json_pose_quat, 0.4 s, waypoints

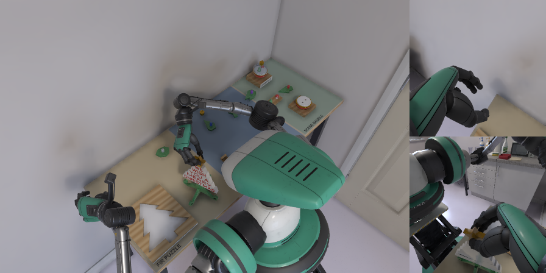R 390 10 230, -61 -15 -78, -32 95 7, 12, tips 15 33 125, 23 61 126, 6 60 126, -10 43 56, -22 42 51. L 481 369 283, 58 -41 -70, -58 -81 0, 40, tips 15 -19 124, 24 -74 125, 7 -74 125, -10 -40 66, -21 -39 60. Base. Camera -139 472 1235, 46 -43 -78, -68 -73 0
{"right": {"position": [0.390, 0.010, 0.230], "rotation": [0.332, 0.164, -0.929, 0.022], "gripper": 0.012, "thumb": [0.015, 0.033, 0.125], "index": [0.023, 0.061, 0.126], "middle": [0.006, 0.060, 0.126], "ring": [-0.010, 0.043, 0.056], "little": [-0.022, 0.042, 0.051]}, "left": {"position": [0.481, 0.369, 0.283], "rotation": [0.117, 0.879, -0.281, 0.366], "gripper": 0.040, "thumb": [0.015, -0.019, 0.124], "index": [0.024, -0.074, 0.125], "middle": [0.007, -0.074, 0.125], "ring": [-0.010, -0.040, 0.066], "little": [-0.021, -0.039, 0.060]}, "base": [0.000, 0.000, 0.000]}

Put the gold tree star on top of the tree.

{"right": {"position": [0.412, 0.014, 0.260], "rotation": [0.327, 0.164, -0.931, 0.023], "gripper": 0.036, "thumb": [0.015, 0.021, 0.125], "index": [0.023, 0.072, 0.125], "middle": [0.006, 0.073, 0.126], "ring": [-0.010, 0.041, 0.064], "little": [-0.021, 0.040, 0.057]}, "left": {"thumb": [0.015, -0.019, 0.125], "index": [0.024, -0.075, 0.125]}}
